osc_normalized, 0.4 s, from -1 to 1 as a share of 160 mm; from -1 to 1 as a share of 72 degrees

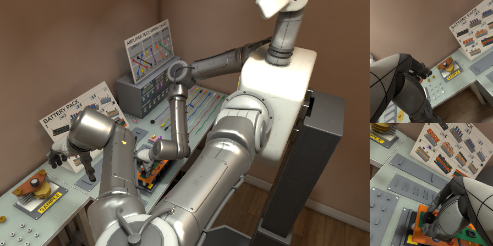R 462 94 100, 0 -1 -100, 97 -24 1, 13, tips 15 30 134, 18 71 136, 7 48 68, -11 47 60. L 464 402 424, 0 0 -100, -100 0 0, 104, tips 9 10 133, 25 -112 135, 7 -113 135, -11 -113 131. Base. Camera -19 739 1013, 33 -71 -62, -89 -46 5

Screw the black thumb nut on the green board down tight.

[-0.001, 0.001, 0.008, -0.003, 0.004, 0.646, 0.54, -0.007, -0.033, 0.000, -0.009, 0.063, -0.006, 0.000, -0.007, 0.037, 0.005, -0.017, 0.048, 0.000, -0.003, 0.001, 0.000, 0.000, 0.000, -1.00, 0.000, 0.000, 0.000, 0.000, 0.000, 0.000, 0.000, 0.000, 0.000, 0.000, 0.000, 0.000, 0.000, 0.000, 0.000]
